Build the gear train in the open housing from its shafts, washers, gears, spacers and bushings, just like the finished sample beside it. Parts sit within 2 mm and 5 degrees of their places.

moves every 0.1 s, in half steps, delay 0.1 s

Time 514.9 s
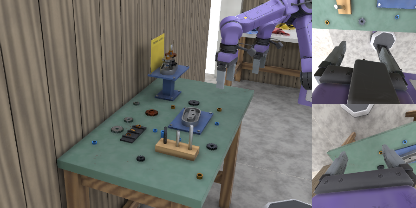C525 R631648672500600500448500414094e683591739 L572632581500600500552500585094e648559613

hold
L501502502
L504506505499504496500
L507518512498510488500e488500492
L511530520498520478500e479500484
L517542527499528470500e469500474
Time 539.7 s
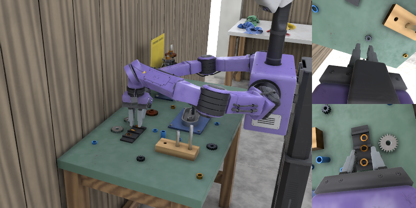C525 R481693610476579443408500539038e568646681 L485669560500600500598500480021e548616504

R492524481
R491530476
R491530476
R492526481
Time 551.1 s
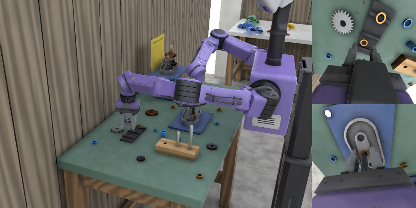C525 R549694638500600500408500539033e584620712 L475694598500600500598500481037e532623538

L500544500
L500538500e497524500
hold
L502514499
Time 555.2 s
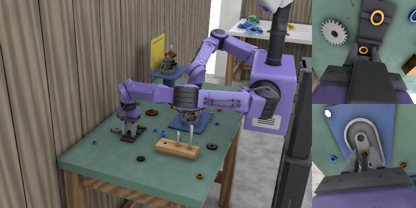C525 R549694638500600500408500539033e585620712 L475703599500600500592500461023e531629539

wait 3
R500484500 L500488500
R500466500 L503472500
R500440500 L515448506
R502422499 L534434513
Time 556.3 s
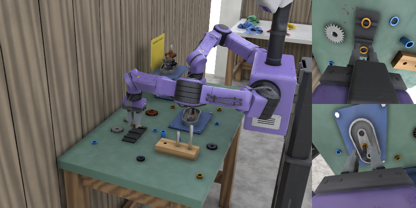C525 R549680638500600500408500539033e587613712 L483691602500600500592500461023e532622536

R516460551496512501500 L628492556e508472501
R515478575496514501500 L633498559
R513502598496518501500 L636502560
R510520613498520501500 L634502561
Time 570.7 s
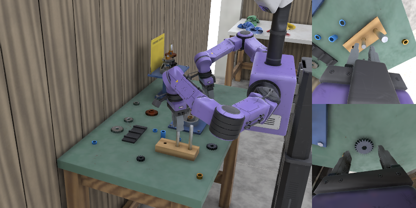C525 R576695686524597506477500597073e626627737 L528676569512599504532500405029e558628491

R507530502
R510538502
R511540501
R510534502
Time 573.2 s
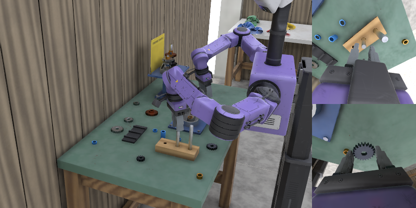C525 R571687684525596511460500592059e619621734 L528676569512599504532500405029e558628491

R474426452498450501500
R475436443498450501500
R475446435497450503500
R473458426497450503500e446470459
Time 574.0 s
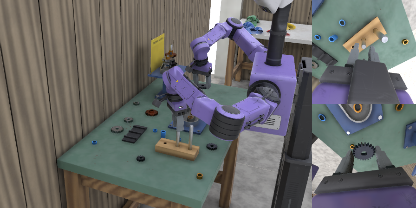C525 R562668665514597521417500556059e602607721 L528676569512599504532500405029e558628491

R460506409498452501500
R458512413498454501500
R458516420498458501500
R465518435498464501500
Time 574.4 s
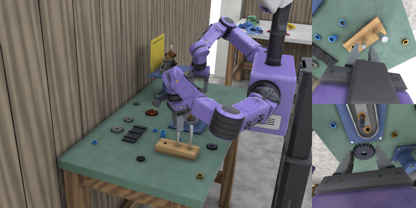C525 R556669650508597524405500531059e591604710 L528676569512599504532500405029e558628491

R472516450500472500500
R482512468500482500500
R489508480500490500500
R495504491
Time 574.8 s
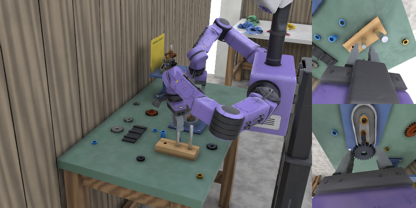C525 R550671640503597525401500514059e584604702 L528676569512599504532500405029e558628491

R497502497498498501500
hold
hold
R500498500
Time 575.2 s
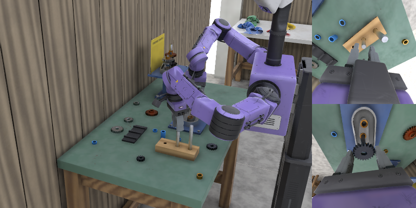C525 R550672639503597524401500512059e583605701 L528676569512599504532500405029e558628491

hold
R500502500 L500504500
R502510499 L500512500
R503520500502500499500 L500524500
R503526500 L500536500
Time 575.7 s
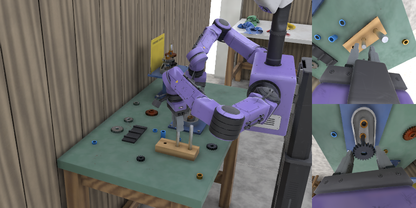C525 R550673639503597524401500512059e583605701 L528677569512599504532500405029e558629491

R500530500 L500540500
R500536500 L500538500
R500538500 L500528500
R500536500
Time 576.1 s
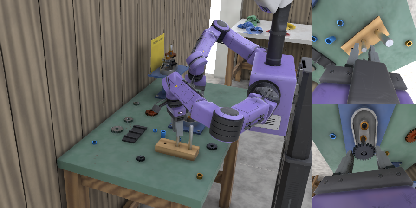C525 R550677639503597525401500512059e582607701 L528683569512599504532500405029e558630491

R500536500 L500506500
R502542499
R502546499
R500544500
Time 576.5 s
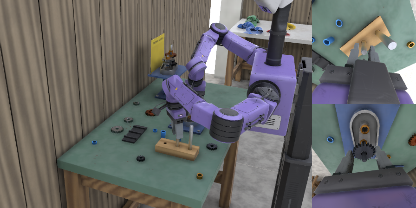C525 R550684639503597525401500512059e580611700 L528685569512599504532500405029e558631491

R500538500
R501528502
R501518502
R500508500
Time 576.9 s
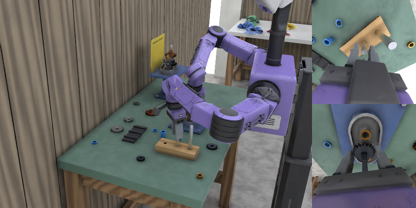C525 R550691639503597525401500512059e578614700 L528685569512599504532500405029e558631491

hold
hold
hold
R500500500500500500510 L500500500500500500482
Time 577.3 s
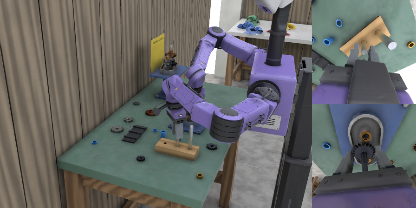C525 R550692639503597525401500512059e578615700 L528685569512599504532500405029e558631491

hold
hold
hold
L500500500498500501496
L500500500498500501505
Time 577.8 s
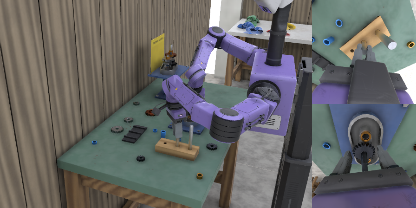C525 R550692639503597525401500512069e578615700 L528685569512599504532500405014e558631491

hold
hold
R500484500 L500484500
R500466500 L500466500
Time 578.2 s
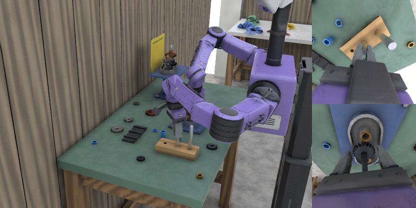C525 R550692639503597525401500512069e578615700 L528685569511599504532500405014e558631491

R500440500 L501438502
R501422502 L503422500
R503418500 L501416502
R498424501 L503424503
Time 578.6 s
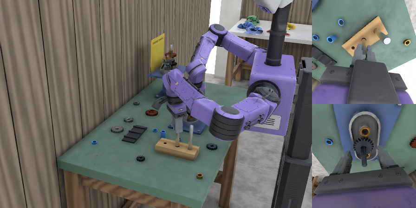C525 R550684639503597525401500512069e580611701 L528677569511599504532500405014e558628491

R482432507496502501500 L505440519
R462442513493504501492 L510458541
R438456525488508502500 L520478569e459476541
R418476536486510501500e503514516 L526492592
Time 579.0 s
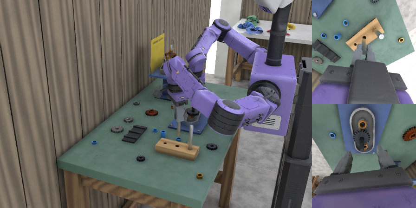C525 R548672640503597523401500512061e583605701 L528666571511599504532500405014e557624494

R402500544481512502500 L533504610
R391520547481512502500 L536512623
R385536552483512504500 L538516632
R384548553484512505500 L541520636
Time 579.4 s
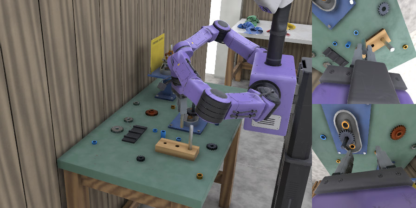C525 R533670646503599513402501519061e583608704 L533666587511599503532499405014e547619505

R390556551485512507500 L541520636e444480618
R397558548487510506500 L542522634
R413552542488510504500 L538520626
R431544533491506505500 L535520613
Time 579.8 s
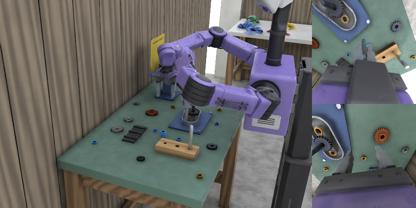C525 R515678654502600504403501525061e579616703 L539669609511599503532499405014e538615524

R457530520 L529518593
R479516509 L521516570e487506570
L515512547
L510508528
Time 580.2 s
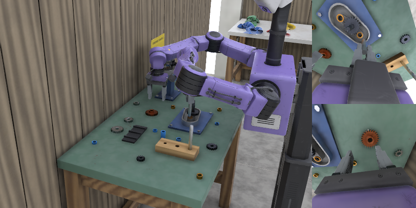C525 R506684659500600500404500528061e577621702 L544673626511599503532499405014e534613540

R500500497500502500500
hold
hold
hold
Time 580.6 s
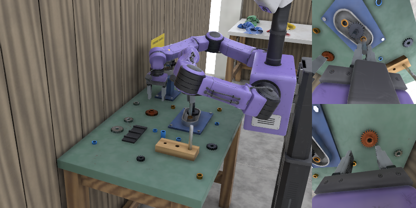C525 R505684659500600500404500528061e577621702 L546674629511599503532500405014e533614544

L500508500502500499500
L500516500
L500524500
L500526500502500499500
L500530500
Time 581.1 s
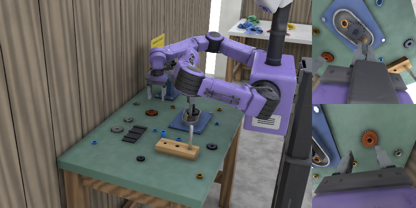C525 R505684658500600500404500529061e577621702 L546676629512599504532500405014e533615544

L500534500
L500532500
L500526500
L500514500
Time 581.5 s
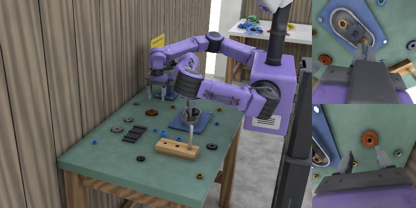C525 R505684658500600500404500528061e577621702 L546681629512599505532500405014e532618544

hold
L500502500
hold
hold
L500502500500500500510
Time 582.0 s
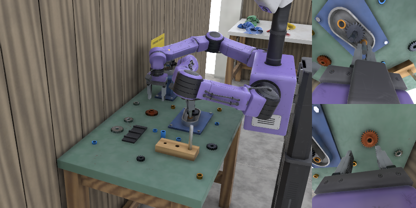C525 R505684658500600500404500528061e577621702 L546683629512599505532500405014e532619544

hold
hold
hold
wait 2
L500484500
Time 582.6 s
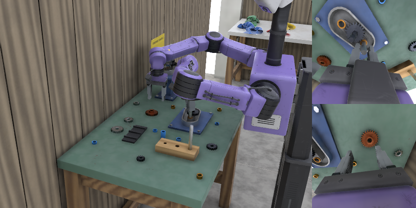C525 R505684658500600500404500528061e577621702 L546683629512599505532500405024e532619544

L500466500e503488497
L500448500
L504440499
L516448495498500504500
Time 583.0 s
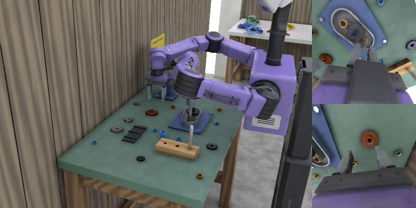C525 R505684658500600500404500528061e577621702 L546678629512599505532501405024e532617543

L535460492498500507511
L562486491496500508500e511472507
L583512492495500509500e508478519
L598544500495500509500e503490542
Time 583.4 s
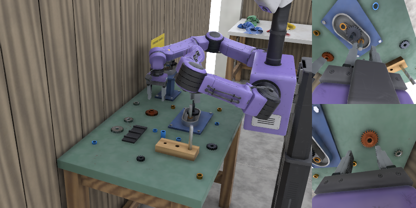C525 R505685658500600500404500528061e577621702 L552672628509600504532501405035e534611543

L603570509495500509500e500496560
L602590518496500508500e498510579
L597598521498500507500e501518590
L583592520498500507500e503520586
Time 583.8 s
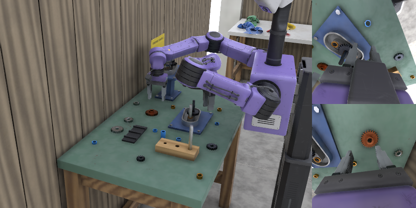C525 R505684658500600500404500528061e577621702 L568683630503600500532499405035e535610552

L568576517499500506500e505518573
L543548512
hold
hold
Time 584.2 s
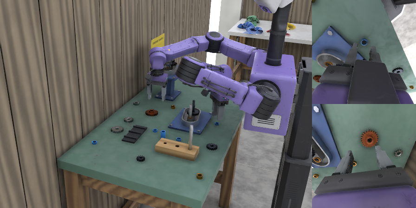C525 R505684659500600500404500528061e577621702 L579695633500600500532500405035e536613565

hold
hold
hold
L500508500
L500518500
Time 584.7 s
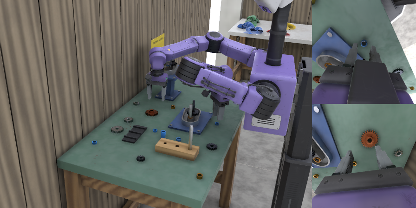C525 R505684658500600500404500528061e577621702 L579696633500600500532500405035e536614566

L499530498
L499538498
L500540500
L500534500e496526511
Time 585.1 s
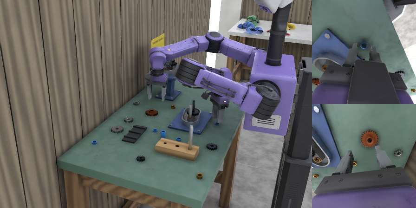C525 R505684658500600500404500528061e577621702 L579699633500600500532500405035e535615567

L502522499e497518505
L500510500
R500500500
hold
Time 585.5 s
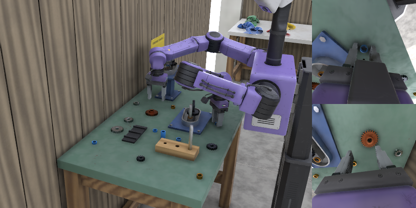C525 R505684659500600500404500528061e577621702 L579704633500600500532500405035e535618568

hold
L502500499500500500482
hold
hold
hold
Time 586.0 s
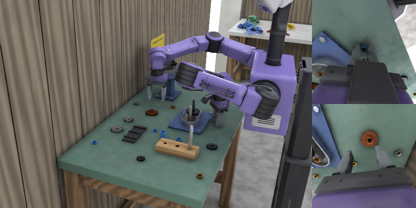C525 R505684659500600500404500528061e577621702 L579704633500600500532500405021e535619568

hold
L500500500500500500496
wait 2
L500484500
L497466500
L491434502
L480408504e508454468
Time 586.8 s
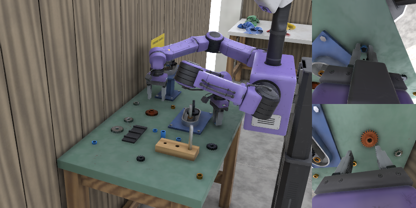C525 R505684659500600500404500528061e577621702 L579702632500600500532500405021e535617567

L461388509e508452460
L440380512498500501500e507456455
L421386517
L410398522
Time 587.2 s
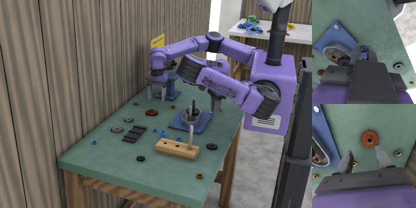C525 R505684659500600500404500528061e577621702 L574686634500600500532500405021e536610561

L405422523
L410448522e500498487
L423482519e493514495
L440506515
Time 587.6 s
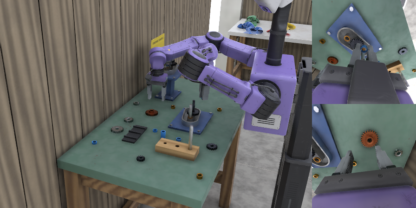C525 R505684659500600500404500528061e577621702 L559671637500600500532500405021e537606557

L459516510500500500500
L475514507
L487508503
L496504501
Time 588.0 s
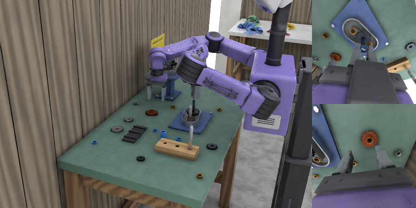C525 R505684659500600500404500528061e577621702 L550673639500600499532499405021e536609557

hold
hold
L502508499502500499500
L502518499
L502530499
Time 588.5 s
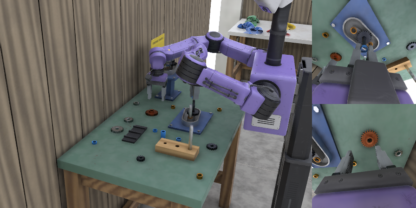C525 R505684659500600500404500528061e577621702 L550673639500600500532500405021e536609557

L500538500
L500550500
L500560500e488536504
L500562500
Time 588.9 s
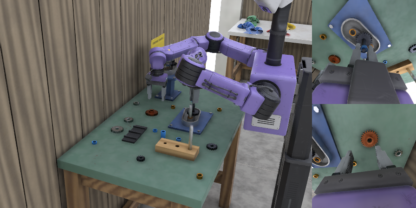C525 R505684659500600500404500528061e577621702 L550679639501600500532500405021e535612557

L500556500
L500542500
L503530500
L500518500
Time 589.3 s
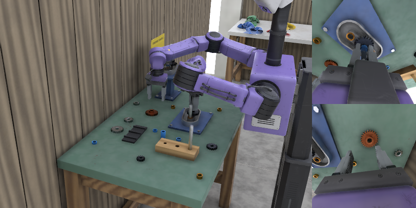C525 R505684659500600500404500528061e577621702 L550689639501600500532500405021e533617558

hold
hold
hold
L500500500500500500510
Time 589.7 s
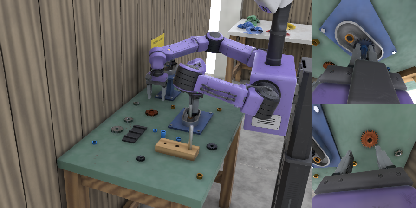C525 R505684659500600500404500528061e577621702 L550691639501600500532500405021e533618559

hold
hold
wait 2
L500500500
hold
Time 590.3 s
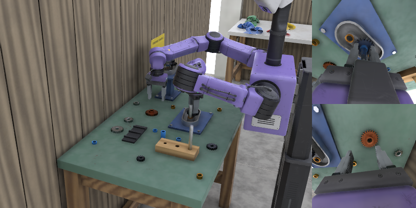C525 R505684659500600500404500528061e577621702 L550691639501600500532500405031e533618559

hold
R493490501498500501500 L500484500
R486478501498502501500 L500466500
R476464502497506503500 L500440500e506472492
R470456504496510501500 L502422499e510464490
R465450505496512501500 L502418499e511462488
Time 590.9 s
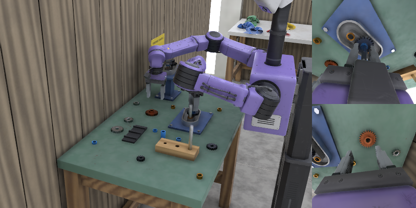C525 R504682659500600499404500529061e576621700 L550686639501600500532500405031e533616558

R464446506496512501500 L499424498500498500500e514462491
R465444508497514503500 L495440497500492497500e511470488
R469444510495516504500 L484454493500482497505e507476484
R476448509495518504500 L463468483502472496500
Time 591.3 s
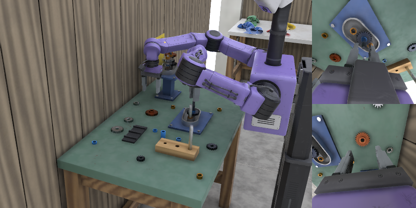C525 R498673660499600497407500536061e575618696 L550674639501600501533500406031e535610556

R485452507494518502500 L443480474503464495500
R501460504496518501500 L422490461504460492500
R516466500496518501500 L406498450504456492500
R538474493497518503500 L392502443504454492500e495518434
